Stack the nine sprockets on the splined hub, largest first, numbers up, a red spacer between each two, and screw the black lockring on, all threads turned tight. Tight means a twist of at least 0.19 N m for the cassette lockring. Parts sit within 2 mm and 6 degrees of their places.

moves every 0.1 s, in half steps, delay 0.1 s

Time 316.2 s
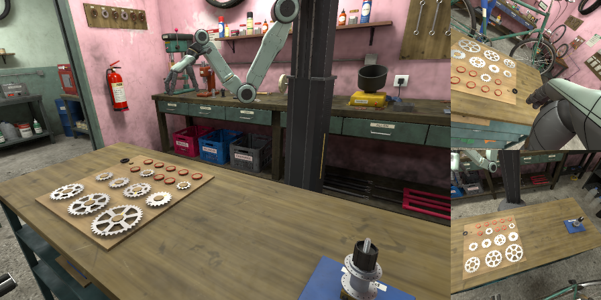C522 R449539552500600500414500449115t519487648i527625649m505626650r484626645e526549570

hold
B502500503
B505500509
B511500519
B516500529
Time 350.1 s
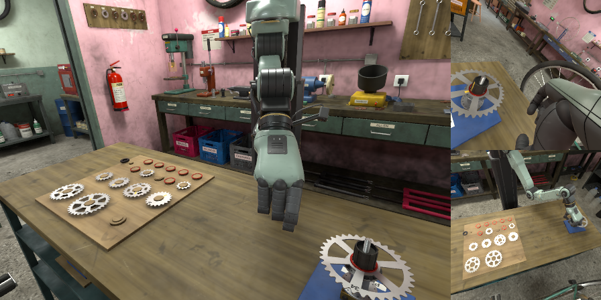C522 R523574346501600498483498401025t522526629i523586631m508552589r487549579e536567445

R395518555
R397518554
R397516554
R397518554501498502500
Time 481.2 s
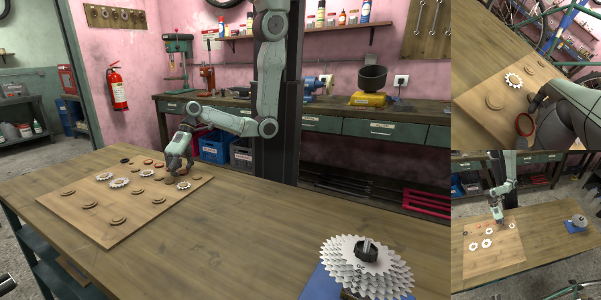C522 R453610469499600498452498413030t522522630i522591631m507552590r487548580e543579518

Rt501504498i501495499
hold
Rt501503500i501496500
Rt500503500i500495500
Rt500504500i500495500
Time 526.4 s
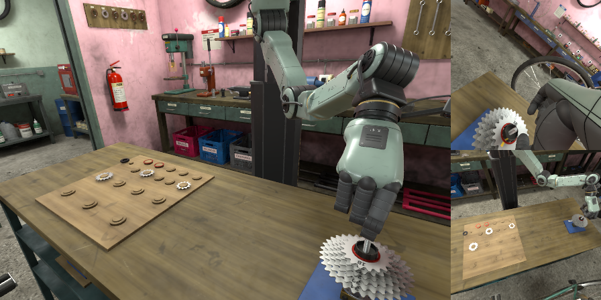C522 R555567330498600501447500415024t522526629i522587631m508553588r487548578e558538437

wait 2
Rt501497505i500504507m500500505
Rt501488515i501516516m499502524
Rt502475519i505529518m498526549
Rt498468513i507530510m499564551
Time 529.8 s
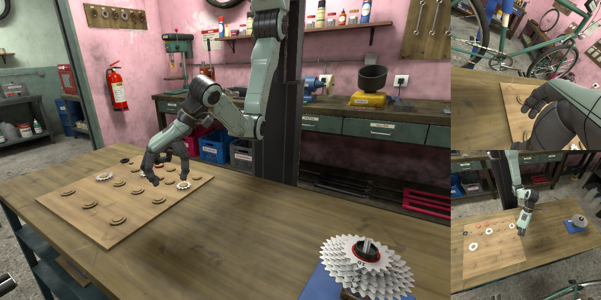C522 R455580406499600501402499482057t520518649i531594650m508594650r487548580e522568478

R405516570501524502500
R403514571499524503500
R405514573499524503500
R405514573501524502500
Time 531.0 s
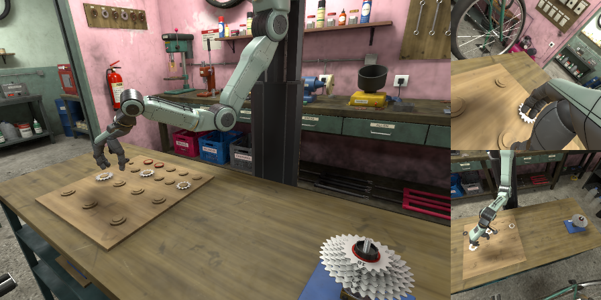C522 R391591455499600501407499537057t520518649i531594650m508595650r487548580e492558488

R423528558499518503500
R452534536499512503500
R479532512
R496518501
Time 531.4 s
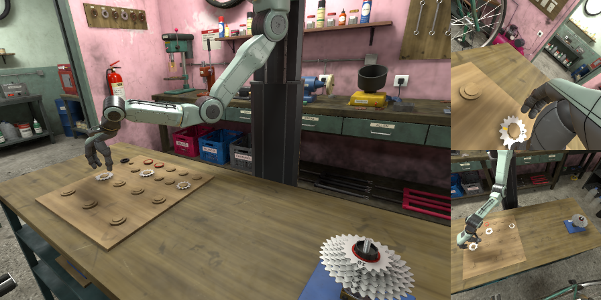C522 R375597467500600501413499549057t520518649i531594650m508595650r487548580e482551490

R501506497
R501500497
hold
hold
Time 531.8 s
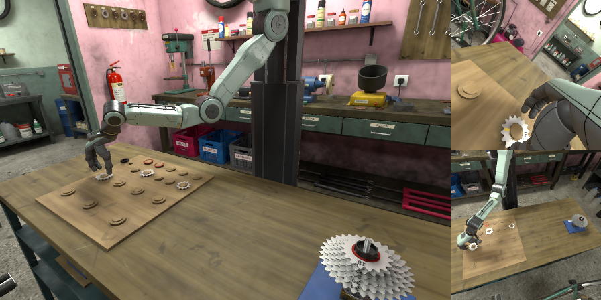C522 R374600468499600502413498549057t520518649i531594650m508595650r487548580e481551490

hold
hold
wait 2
R501504497500502500500
R501510497
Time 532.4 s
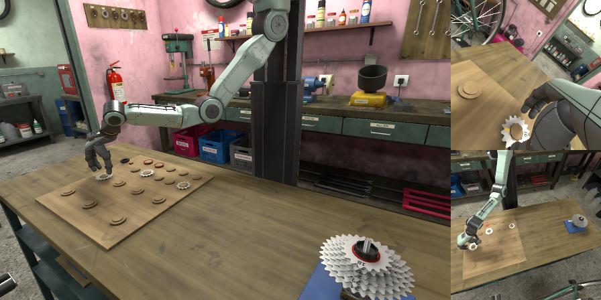C522 R374600467499600502413498550057t520518649i531594650m508595650r487548580e482551490

R501516497
R502520499
R500516500
R500512500
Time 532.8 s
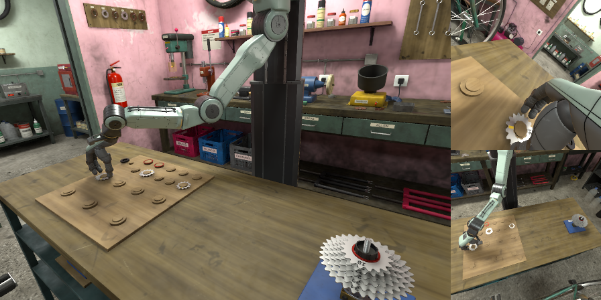C522 R374603467499600502414498550057t520518649i531594650m508595650r487548580e482550490

hold
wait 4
Rt500499500
R499502503
hold
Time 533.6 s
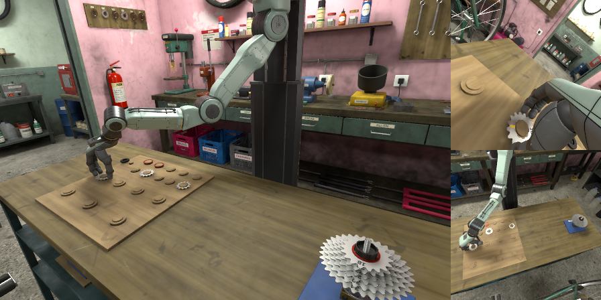C522 R374604467499600502414498550058t520518649i531595650m508595650r487548580e482551490

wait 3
Ri500496500m500496500
Ri500499500m500495500
Rt500501500m500499500
Rt500507499i500498499m500499499r500500499
Rt500508499i500497499m500498499r500500497
Ri500496499r500500496
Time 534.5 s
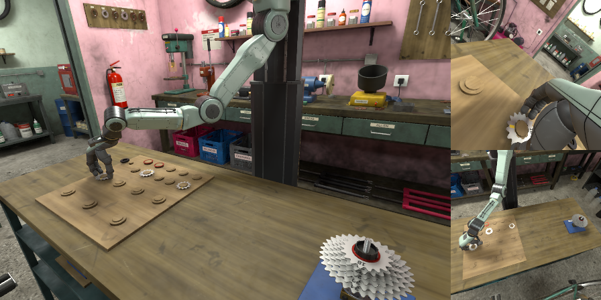C522 R374604467499600502414498550055t519519649i531593650m508593650r487548579e482551490

Rt500506500i500497500m500497500r500500496
Rt501507499i500497500m500496499r500500497
Rt501508499i500497500m500495499r500501497
Rt501508499i499496500m500494499r500501497
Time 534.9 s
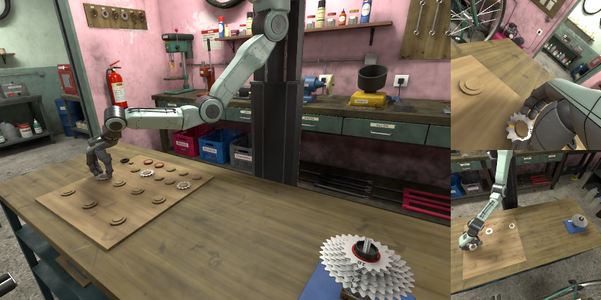C522 R374604467499600501414498550048t520524648i531590649m508592650r487548574e482551490

Rt500507500i499495500m500494499r500501497
Rt500508499m500493499r500501497
R502502499t501509499i500496500
Rt501510498i500496499m500492498r500501498
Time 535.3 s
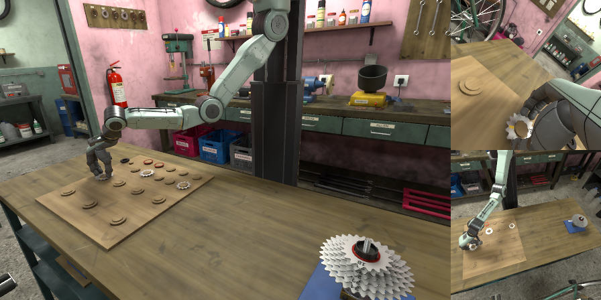C522 R374604467499600501414498550045t520525648i530587650m508592650r487550571e482551490

Rt501511498r500501498
hold
hold
R500500500
R500496500
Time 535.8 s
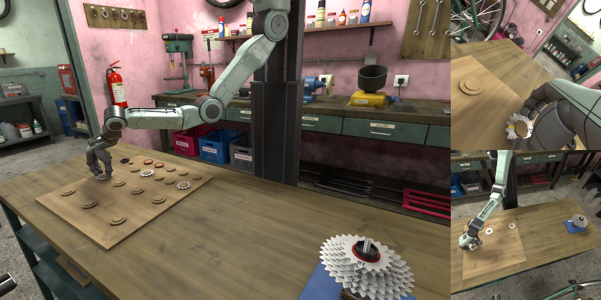C522 R374604467499600501414498550045t520526648i531588649m508592650r487551568e482551490

R500492500
R502484499
R505466497500498500500
R514452488500492500500
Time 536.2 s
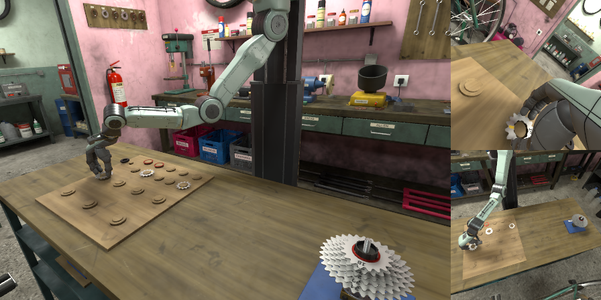C522 R374601467499600502413498550045t520526648i531587649m508591650r487551568e482551490

R542454469500482500500
R569464448500472500500
R587474435500464500500
R595482430502460499500
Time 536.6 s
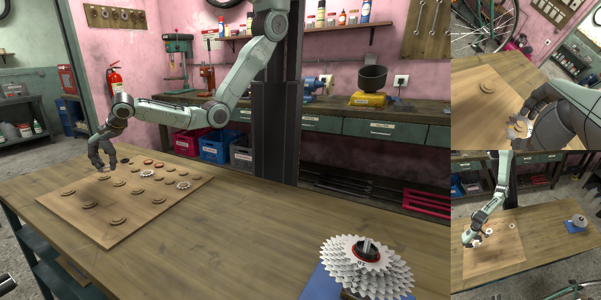C522 R385592459498600501406498535045t520526648i531587649m508591650r487551568e488556490

R597486426501460497500
R597486426499460498500
R597484426499460498500
R599484425501460497500
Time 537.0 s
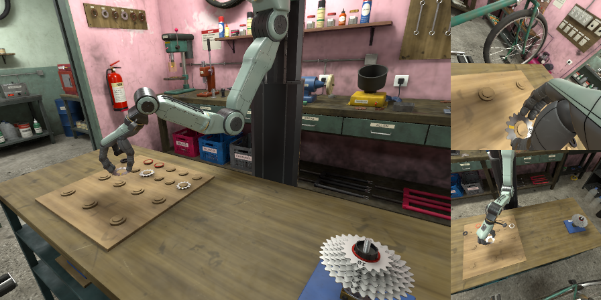C522 R406588443497600501400497505045t520525648i531587649m508591650r487551568e502564490

R597484426501460497500
R597486426499460498500
R597486426499458498500
R597484426501458497500
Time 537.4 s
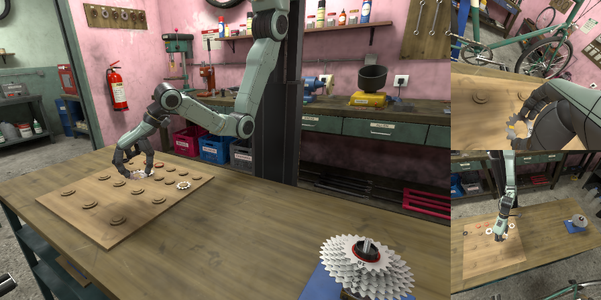C522 R425585428497600501402498479045t520526648i531587649m508591650r487551568e512569489

R597484426501460497500
R599486425499460498500
R599484425499460498500
R597484426501460497500
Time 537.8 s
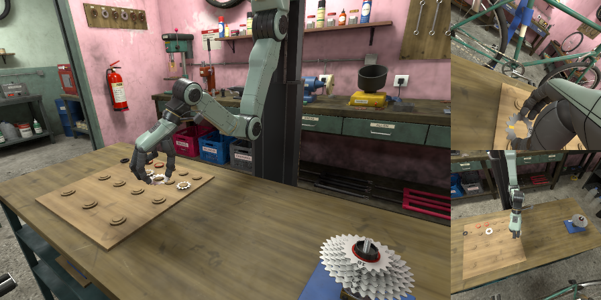C522 R449581410497600500415498447045t520526648i531587649m508591650r487551568e519570487

R597484426501460497500
R599484425499458498500
R599484425499458498500
R597484426499460498500
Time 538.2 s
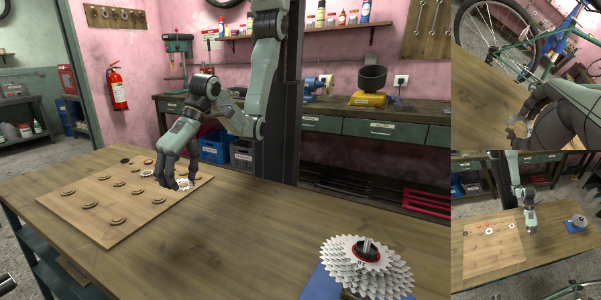C522 R471577394498600500436499424045t520526648i531587649m508591650r487551568e523570482

R597482426499460498500
R597482426501460497500
R597484426501460497500
R598484423499460498500
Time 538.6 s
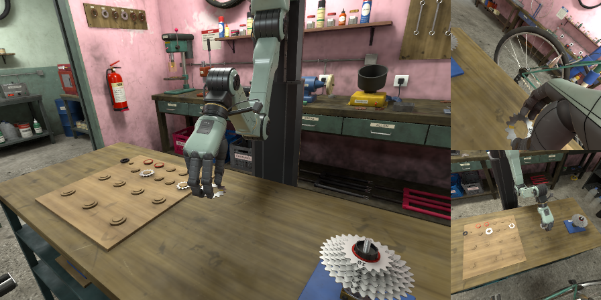C522 R492574378498600500461500408045t520526648i531587649m508591650r487551568e527567474

R598484423499460498500
R597484426499460498500
R597482426499460498500
R599482425499460498500
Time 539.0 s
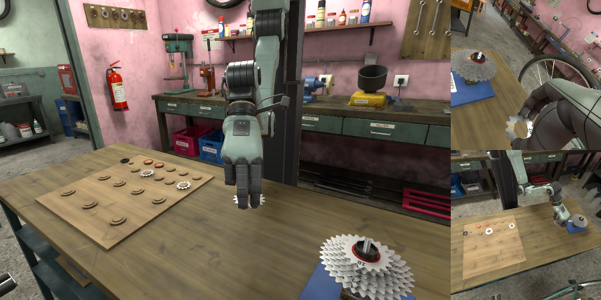C522 R513570362498600500491500400045t520526648i531587649m508591650r487551568e530561463

R599482425499460498500
R597484426499460498500
R597484426498460497500
R597484426498460497500
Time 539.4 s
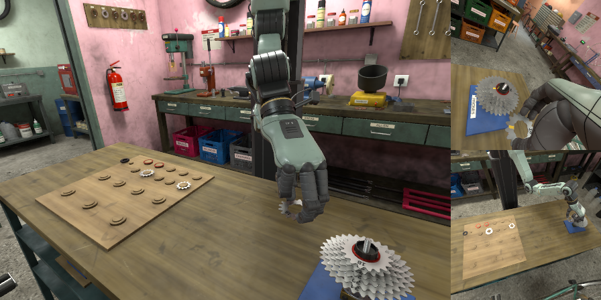C522 R535567345499600500522501402045t520526648i531587649m508591650r487551568e535552450

R594488428497462499500
R587494435497466499500
R560508456499478498500
R529520478
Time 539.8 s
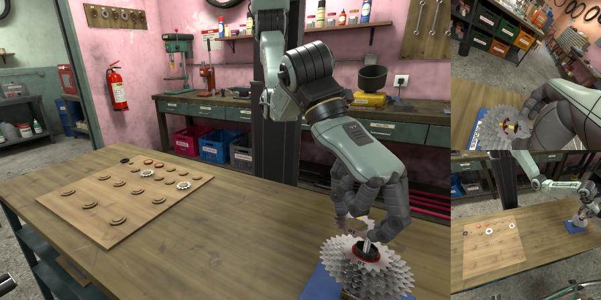C522 R554565331499600500547500412045t520526648i531587649m508591650r487551568e541538437

R512518492499498498500
hold
R499500498497500499500
hold
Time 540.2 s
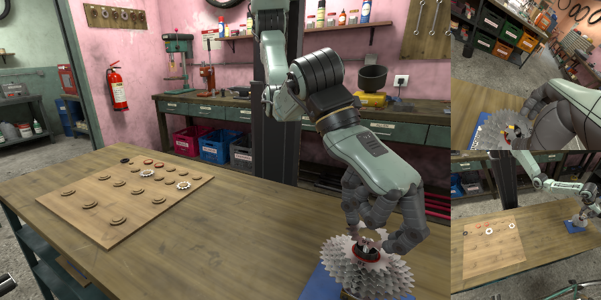C522 R557568329499600500549500413045t520526648i531587649m508591650r487551568e542536435

R500502500
R500504500503500501500
R501510497504500502500
R501516494507502503500
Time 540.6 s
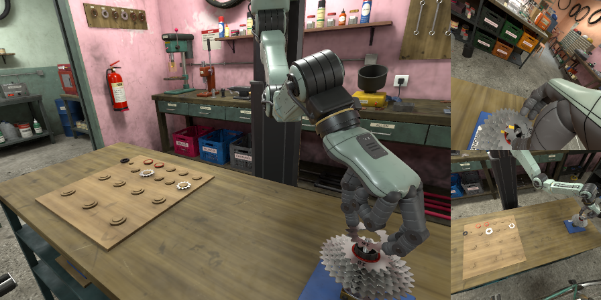C522 R557568329499600500549500413045t520526648i531587649m508591650r487551568e542536435

R503524493509504503500
R502522496508502504500
R501514497505502504500
R500508500
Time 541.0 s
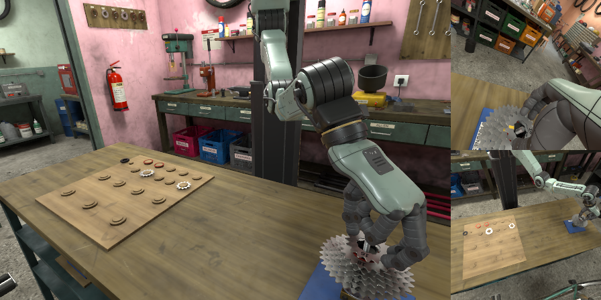C522 R557573328496600506547507412045t520526648i531587649m508591650r487551568e543532433

hold
R498502504
R498502504
R496504505496500498500
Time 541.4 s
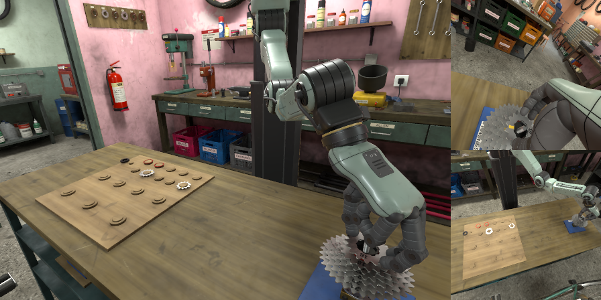C522 R557574328496600507547508412045t520526648i531587649m508591650r487551568e543532433

R496504505492500496500
R496504505492500496500
R497502502492500496500
R498504501495498496500
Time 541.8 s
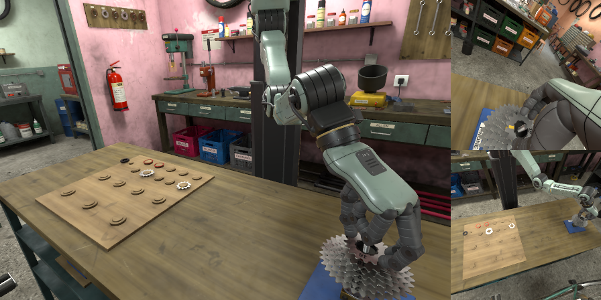C522 R557574329499600501547502412045t519526648i531587649m508592650r487551568e543536436

R500504500499496498500
R499502498500496500500
hold
hold
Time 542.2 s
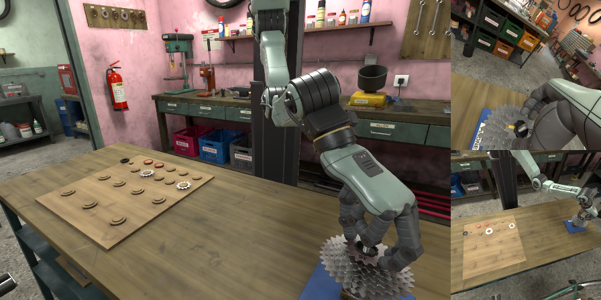C522 R556575329500600500549500413045t520525648i531587649m508591650r487551568e542537436

R500502500
R500506500
hold
hold
hold
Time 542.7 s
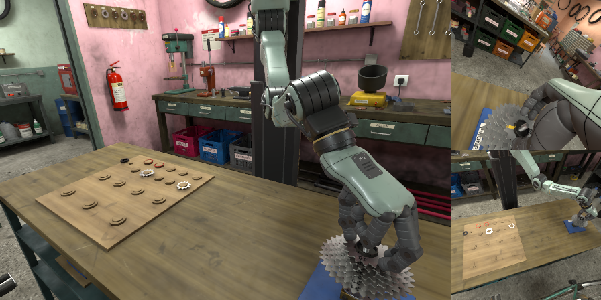C522 R556576329500600500549500413045t520525648i531587649m508591650r487551568e542538437

Rt500510498
Rt500503499i500501500m500497499r500499504
Rt499495500i500506500m500502499r500498509
Rt499492501i500508501m500504500r500498509
R500500500t499492501i500507501m500504500r500499507
hold
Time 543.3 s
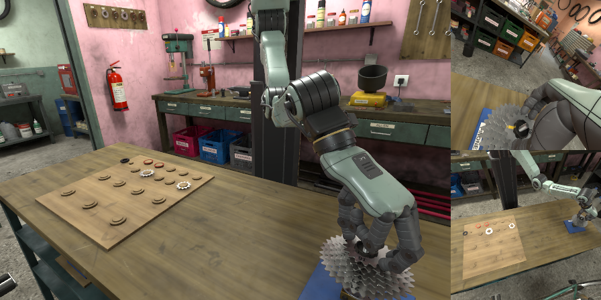C522 R556576329500600500549500413052t519521648i531592650m509593650r487549576e542538437

hold
hold
R500496500
R500488500
R500476500
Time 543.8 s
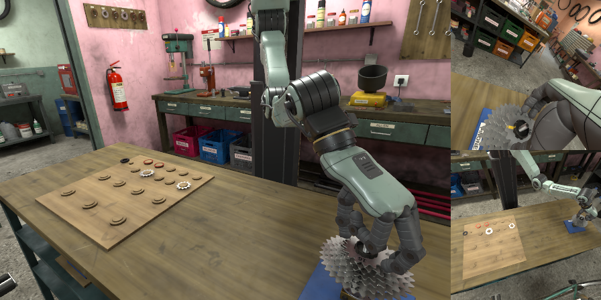C522 R556576329500600500549500413059t519517649i531595650m509595650r487549580e542537436

R500464500
R500464500
R500472500
R500482500
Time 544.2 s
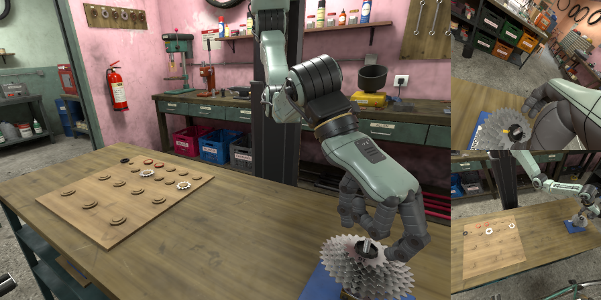C522 R557569329500600500549500413059t519517649i531595650m509595650r487549580e542536435

hold
hold
hold
Ri500501500m500499500
Rt501493501i498509501m499488496
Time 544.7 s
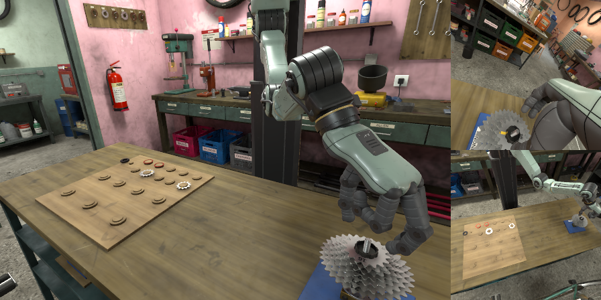C522 R557567329500600500549500413059t519517649i531595650m509595650r487549580e542535435

Rt500482501i494517501m498466475
Rt500475499i493523499m499461452
Rt500478497i493519497m500476454
Ri494512497m501491472
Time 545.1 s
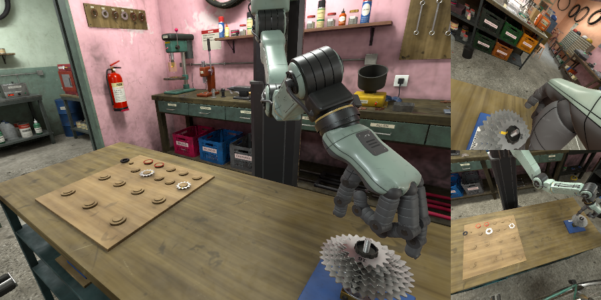C522 R557567329500600500549500413068t519500650i525613651m506561622r487549580e542535435

Rm501499487
Rm501499493
hold
hold
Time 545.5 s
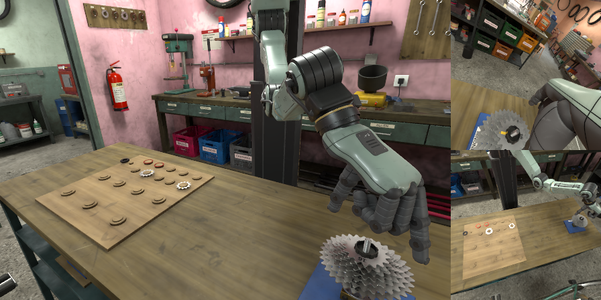C522 R557567329500600500549500413083t519487647i519625648m508553591r487549580e542535435

hold
R492492510t500507502i500493502
R481486522500502500500t500510502i500490502
R461492546500506500500t500513501i500488501
R443502569500512500500t500512500i500489500
